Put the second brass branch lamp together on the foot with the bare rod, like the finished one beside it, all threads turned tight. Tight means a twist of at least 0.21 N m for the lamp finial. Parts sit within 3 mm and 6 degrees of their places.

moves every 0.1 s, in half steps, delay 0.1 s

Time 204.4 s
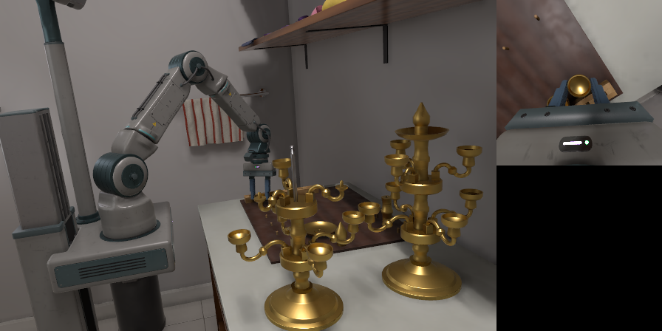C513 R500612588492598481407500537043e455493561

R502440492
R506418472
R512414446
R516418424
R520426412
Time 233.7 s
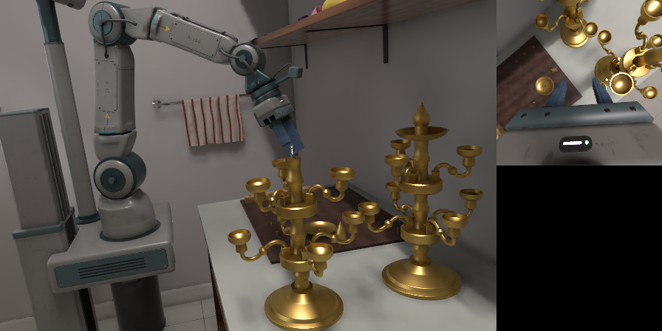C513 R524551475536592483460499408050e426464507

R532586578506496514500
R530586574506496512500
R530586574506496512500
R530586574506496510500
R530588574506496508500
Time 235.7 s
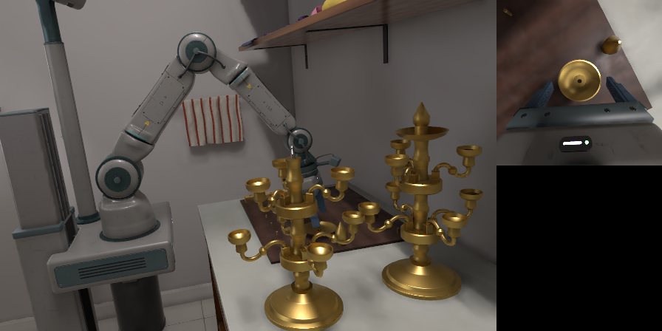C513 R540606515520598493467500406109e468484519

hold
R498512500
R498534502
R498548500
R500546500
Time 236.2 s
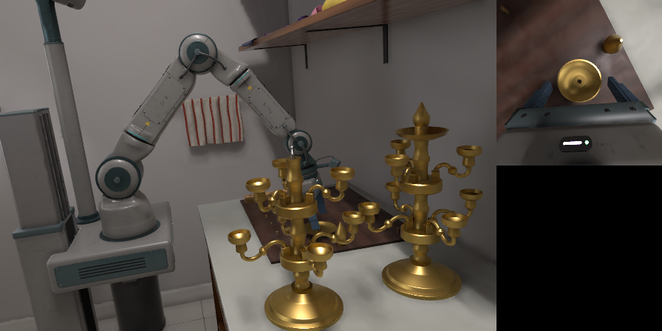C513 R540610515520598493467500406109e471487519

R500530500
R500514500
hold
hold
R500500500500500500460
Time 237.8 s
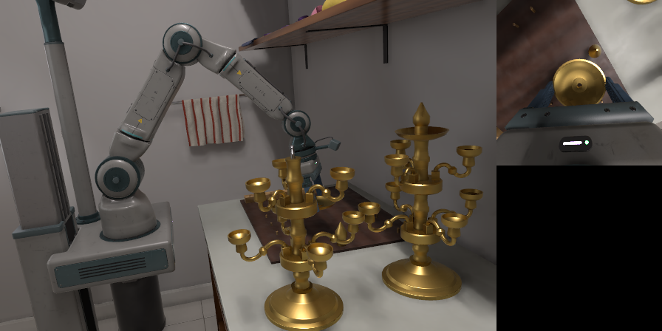C513 R538588506520598494467500406096e458476513

R490400436
R490400434
R488402432
R488404430
R488406428
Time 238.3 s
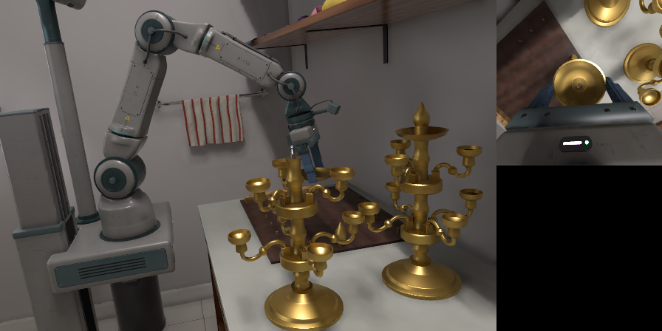C513 R536563489520598494467500406096e445470507

R488410424
R488414420500502500500
R488418416
R486422412498502498500
R484428408498502498500
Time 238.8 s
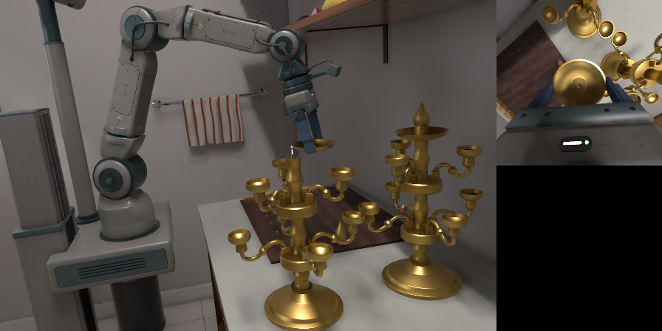C513 R533544471520598494466501406096e440468503

R484432404
R484440400500502500500
R483446396
R481456394
R481464392
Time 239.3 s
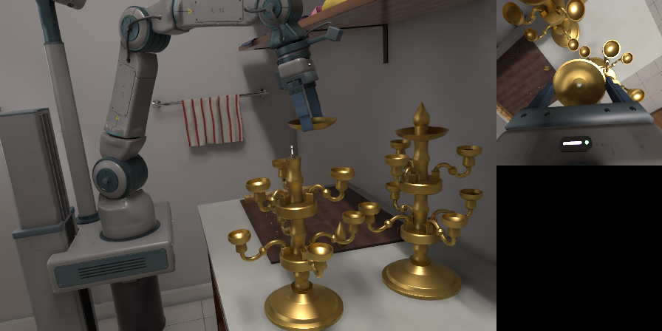C513 R529527443520598493465501406096e443470494

R484484402
R488498422
R492504456
hold
R500500500
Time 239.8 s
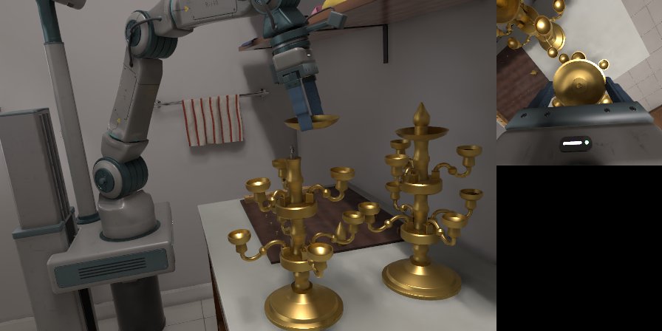C513 R526526426520598493465501406096e447474487

hold
hold
hold
R482508508
R464518516
R452522520
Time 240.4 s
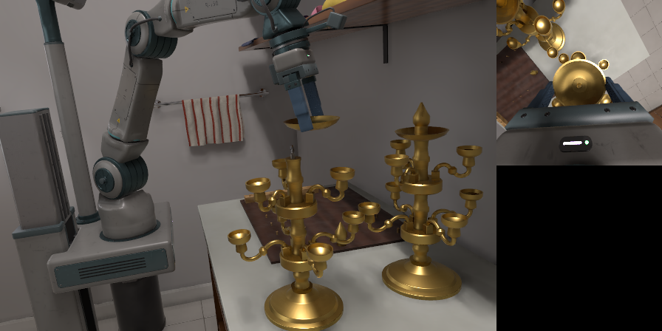C513 R524527427520598493465501406096e444472489

R456522520
R474522512
R490518504
R498518500
R500520500
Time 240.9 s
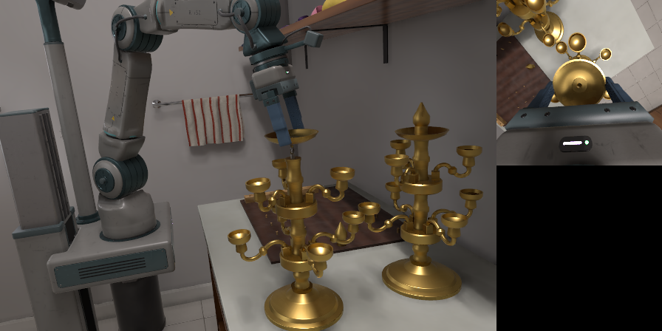C513 R517533430520598493465500406096e438469492

R500524500
R500524500
R500516500
hold
hold
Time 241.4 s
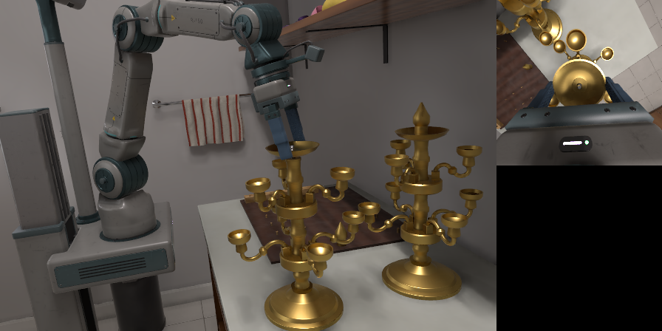C513 R517538430520598493465500406096e439469491

hold
R500504500
R500510500
hold
R500502500
hold
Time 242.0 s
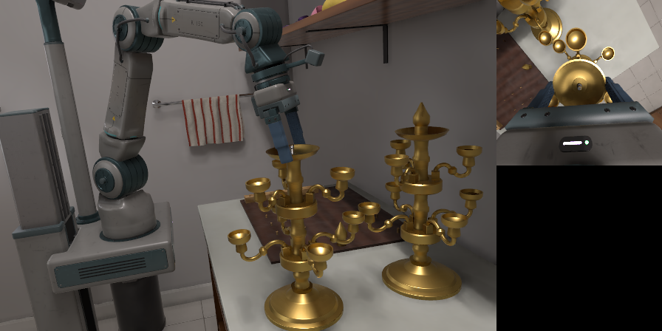C513 R517539430520598493465500406096e439469491

hold
R500502500500500500514
hold
hold
hold
R498482502
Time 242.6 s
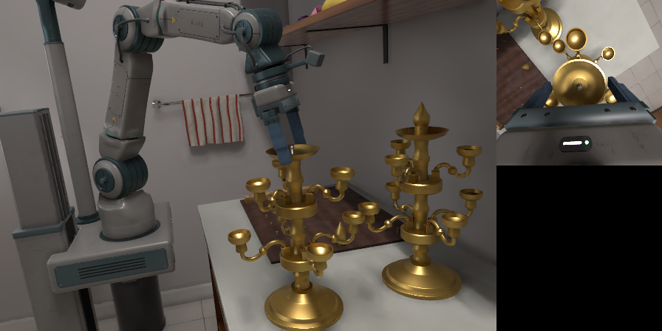C513 R517540430520598493465501406110e439469491

R494452502500498500500
R500426518498494500500
R512418542498490502500
R532436570498484504500
R548472586498478506500
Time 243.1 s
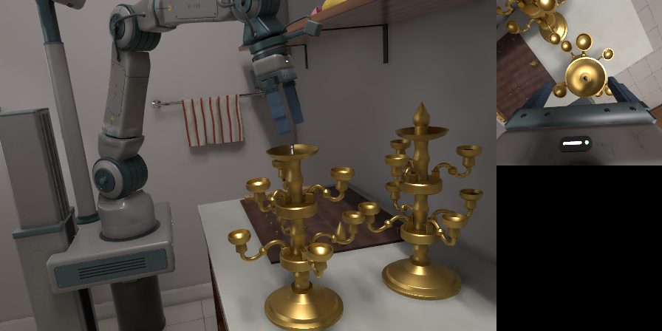C513 R519524438520598493471499404110e437468494

R556512594496472508500
R556544590496466508500
R552566584496458510500
R546580576496454510500
R542588570496450510500
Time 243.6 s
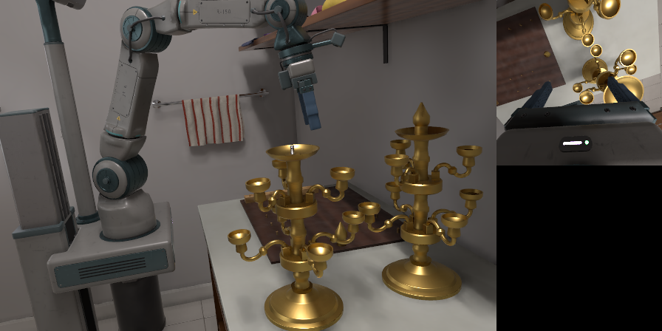C513 R533535460514599495503494400110e444470498

R538592566498446512500
R536594562498444512500
R536596560498446510500
R534596562500448508500
R534596560500452508500
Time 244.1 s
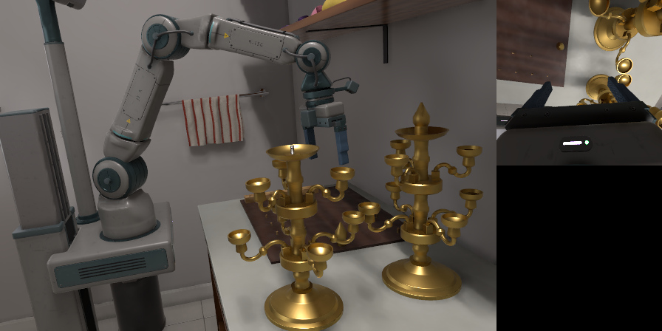C513 R542559476506600498549495413110e456476498

R536598558500458508500
R536598560500464506500
R534598558502472504500
R532600552502478504500
R526598542502482502500
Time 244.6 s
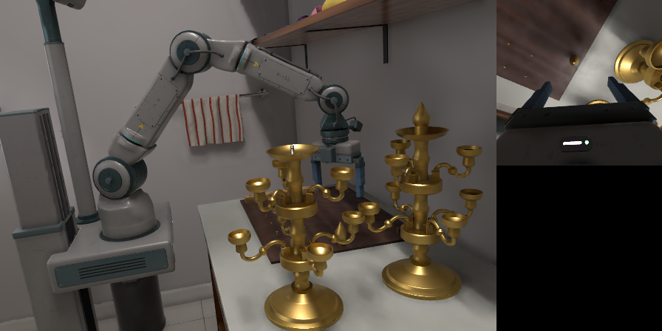C513 R550582489501600500572499430110e468484499

R518588528500488502500
R508562512500492500500
R502530504
hold
hold
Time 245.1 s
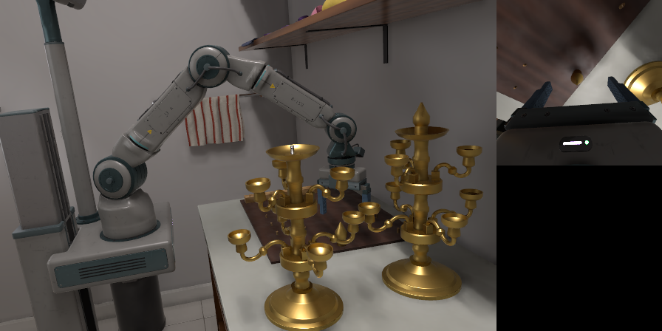C513 R553598495500600500577500437110e478493500

hold
R500500500500500500460
R500498500500500500460
R500498500500500500460
R500500500500500500478
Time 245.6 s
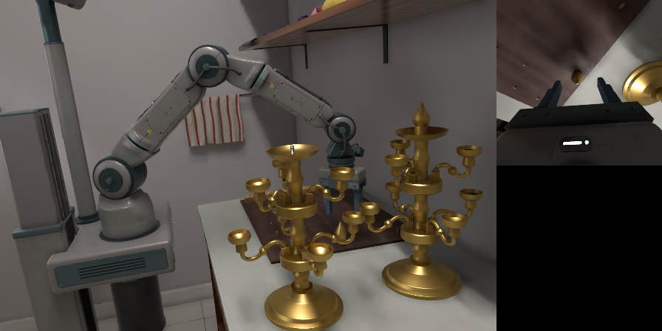C513 R553597495500600500577500437056e477493500

R500500500
hold
R498512502
R492536502
R488558500
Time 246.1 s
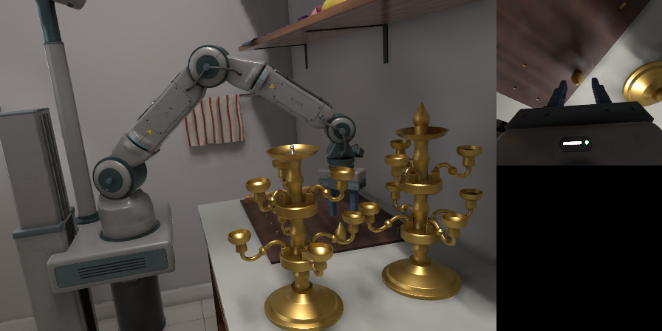C513 R552600495500600500577500437047e478494500

R490566498
R494558496
R496544496
R498526496
hold
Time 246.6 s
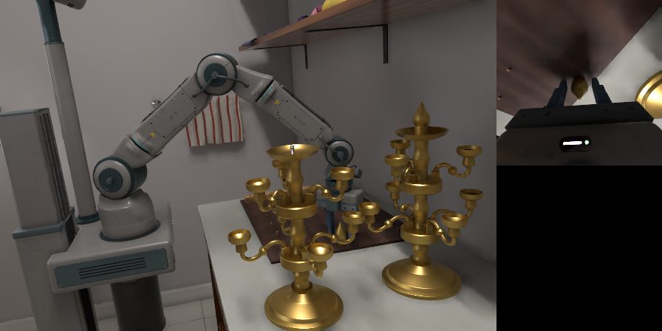C513 R550613494500600500577500437047e482499499

R500502500
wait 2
R500500500500502500460
R500500500500502500460
R500500500500500500460
R500500500500500500490
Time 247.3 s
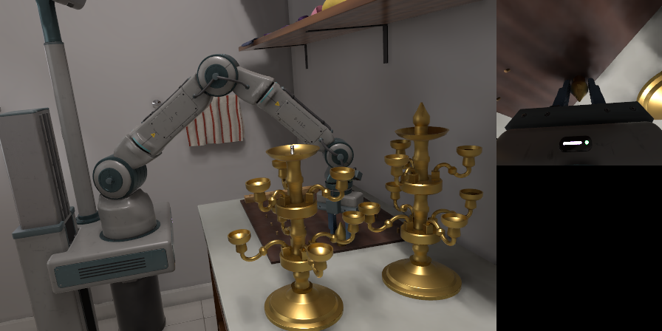C513 R550614494500600500577500436031e482499499

R500482500500498500490
R498450500500498500490
R494416492500494500500
R486394480500488500500
R482388468500480500500
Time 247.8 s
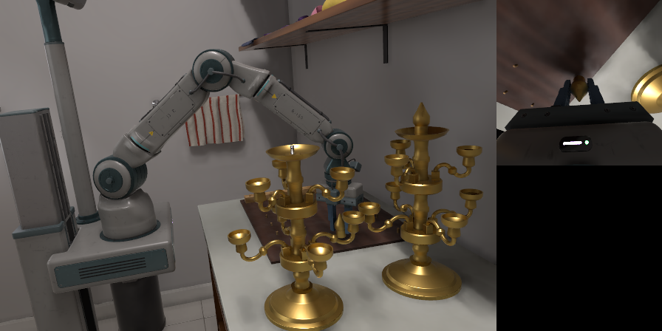C513 R550602493500600500579500439031e476492498

R476386462500476500500
R474390458500470500500
R472396456500464500500
R474404456500460502500
R476412460500460502500
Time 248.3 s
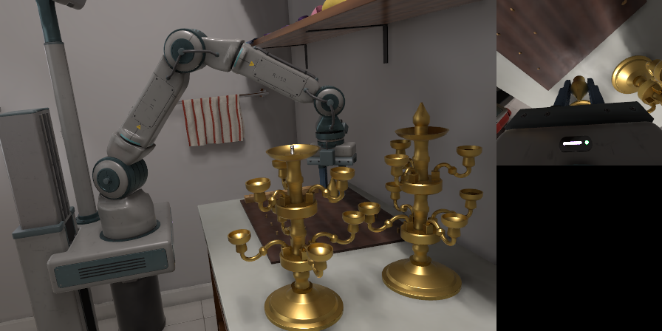C513 R543575483500600500592500461031e462481493

R478420462500458500500
R476426462500458500500
R476428462500460500500
R476432462500460500500
R474432460500458500500
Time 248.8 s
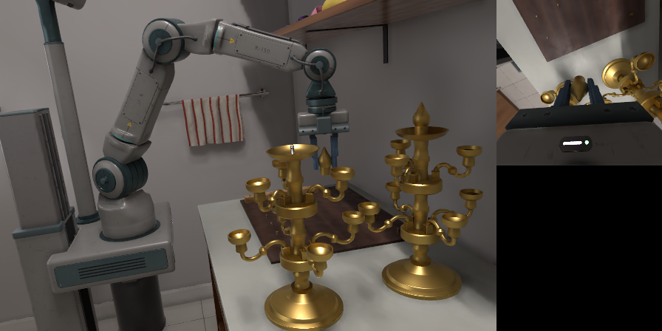C513 R538555473500600500600500496031e453476490

R472434456500458500500
R470432450500460500500
R466430444500460500500
R460428434500460500500
R452428424500462500500
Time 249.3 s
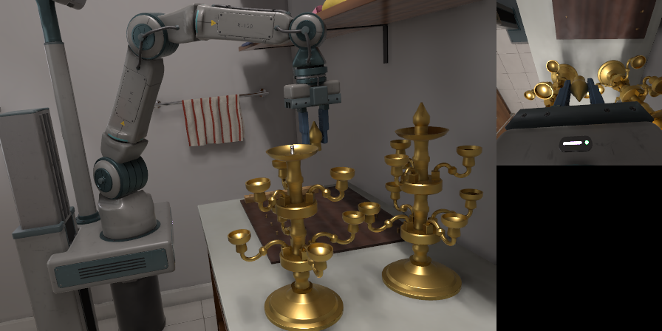C513 R531540462500600501596500529031e447474488

R448436414500468500500
R444446410500474500500
R446464414500480500500
R452486422500486500500
R468502444500492502500
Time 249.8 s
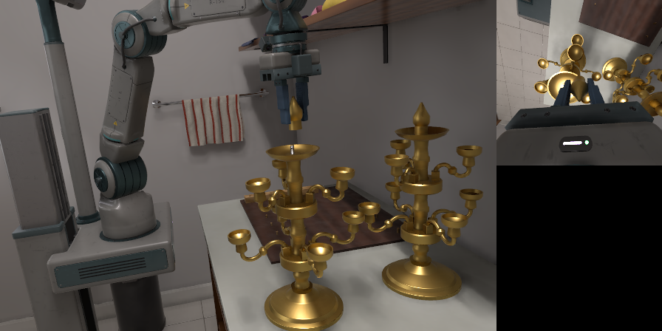C513 R518525441500600501585499553031e441472482

R484506472
hold
hold
hold
hold
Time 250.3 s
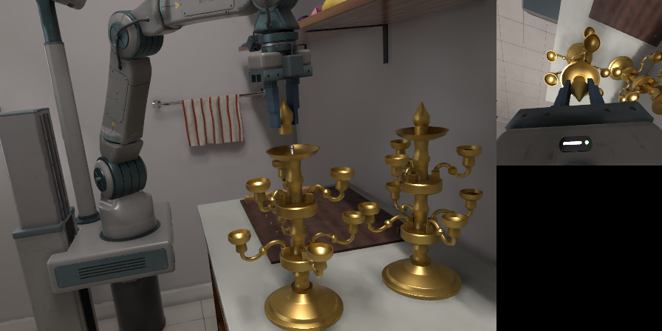C513 R514526434499600501583500556031e440473480

R510510490
R516520480
R514524480
R506518492
R498514500
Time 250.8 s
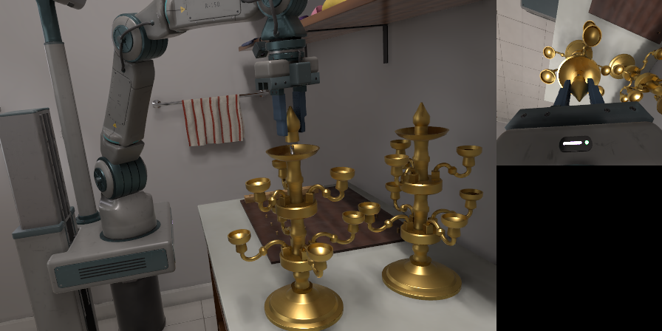C513 R517530431499600501583500556031e443475477

R498516502
R500518498
R500518500
hold
R500504500
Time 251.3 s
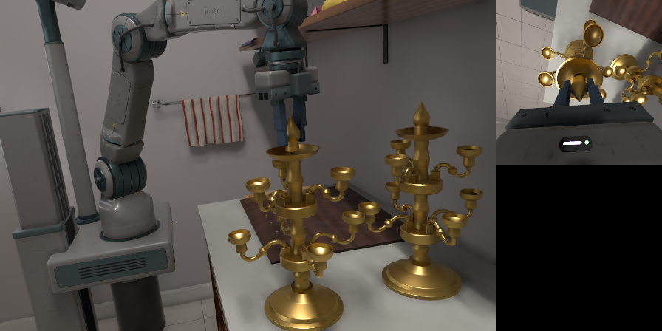C513 R516534431499600501583500556031e442475477

hold
hold
R502504500
R502506500
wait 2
R502504500500546498500
R502502500500594498500
R502502500500618498500
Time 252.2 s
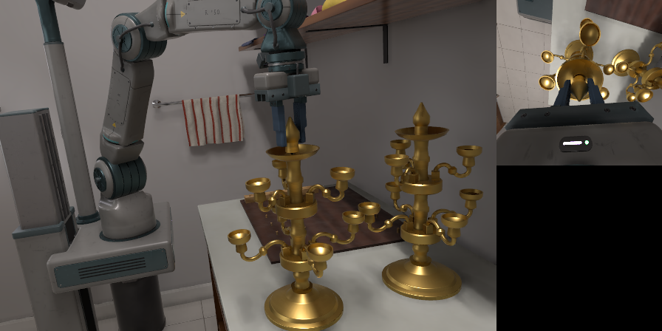C513 R516534431500600501596500529031e443474478

R502500500500620500500
R500500500500622500500
R500500498500622498500
R500502498500620498500
R500502498500620498500
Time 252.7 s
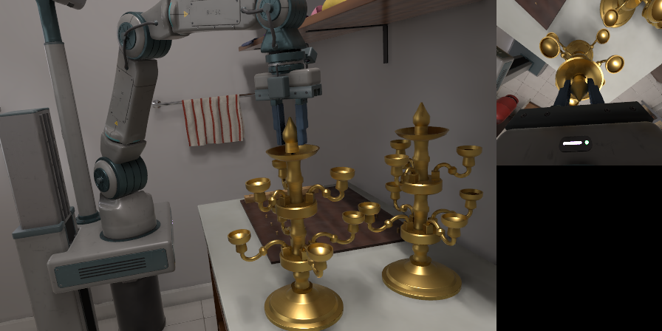C513 R517534431501600501579500439031e444474481

R498502500500620498500
R498502500500620500500
R498502500500620500500
R498502500500620500500
R496502500500620500500
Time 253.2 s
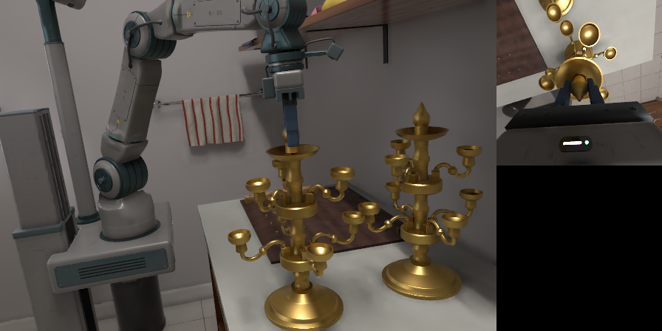C513 R517534430501600499476500403031e447474485

R496502502500620500500
R496502502502620500500
R496502502502622498500
R496502504500622498500
R496502504502620500500
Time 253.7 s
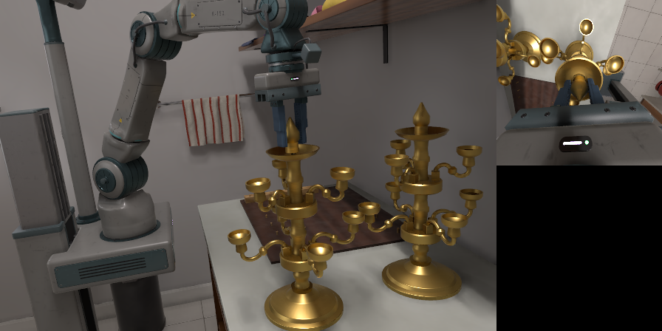C513 R516534430500600499407500464031e449474488

R498502504502620500500
R498502506502620500500
R498502506502620498500
R498502506502620498500
R500502506500620500500
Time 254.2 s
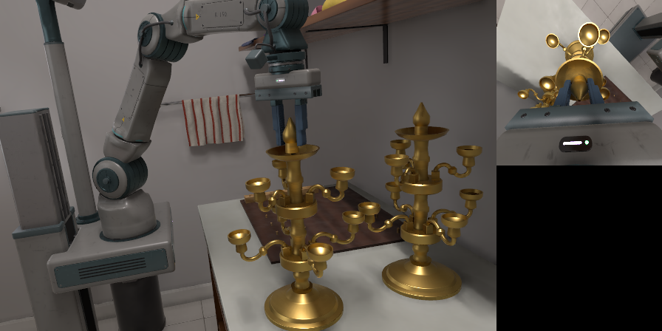C513 R516534430499600500430500571031e453475492

R500502506500620500500
R500502506500620500500
R502502506500620500500
R502502506502620498500
R502502504500612498500
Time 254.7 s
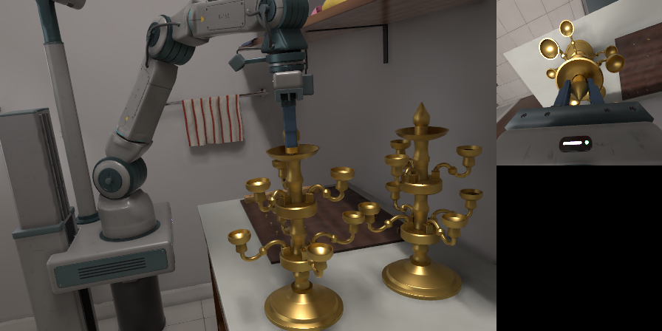C513 R516534430499600500527500596031e457477495

R502502504500572500500
R502502504502530500500
hold
hold
R502502504500498500513
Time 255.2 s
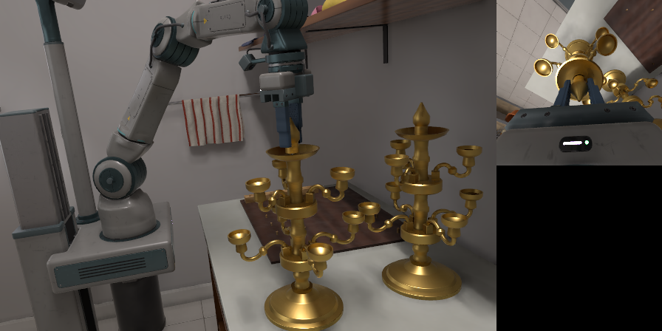C513 R516534430500600500557500582031e459478497

hold
hold
hold
R500500500502492500500
R500500500500454500500
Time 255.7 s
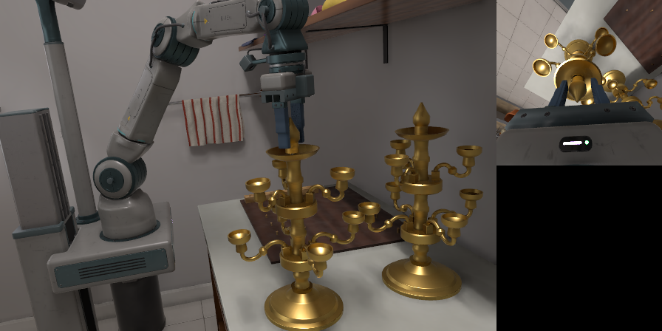C513 R516535431500600501555500583044e459478497

R500500498500410500500
R498498500500386500500
R500498500500380500500
R500500500500380500500
R500500498500380500500
